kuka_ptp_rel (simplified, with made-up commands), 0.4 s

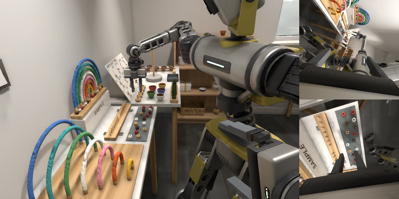R joints 72 119 -87 121 -89 75 -60, 206 -503 193, 0 0 -100, -88 48 0, 31. L joints 118 108 -124 125 -25 76 -172, 249 233 329, -9 -96 -25, 6 -26 96, 110. Torso joints 440. Base. Camera 488 456 587, -31 -85 -42, -93 37 -5

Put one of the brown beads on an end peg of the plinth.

R: PTP_REL {A1 0.31, A2 -0.23, A3 -15.07, A4 -11.13, A5 -2.03, A6 -13.42, A7 -11.63}
R: GRIP(30.6)
L: PTP_REL {A1 -0.12, A2 -0.07, A3 -0.37, A4 -0.11, A5 -0.11, A6 -0.12, A7 -0.44}
SET_torso({t1 2.1})
